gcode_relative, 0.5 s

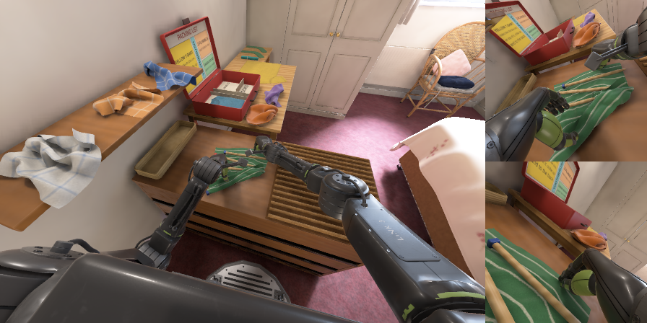R 689 68 707, 30 24 -93, 90 27 35, 0, tips 13 44 125, 21 50 125, 4 50 125, -13 47 121, -28 49 109. L 475 168 766, 13 -13 -98, -93 -36 -8, 48, tips 15 -15 124, 21 -78 125, 4 -78 125, -12 -79 122, -27 -81 109. Base. Head 12 50. Camera 97 17 1315, 63 13 -77, 21 -98 0

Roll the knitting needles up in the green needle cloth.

T2 G91 G1 X2.1 Y-29.7 Z-15.3 A-0.2 B-0.1 C1.6 S46.2
T2 M100 (middle) 0.0 1.1 0.0
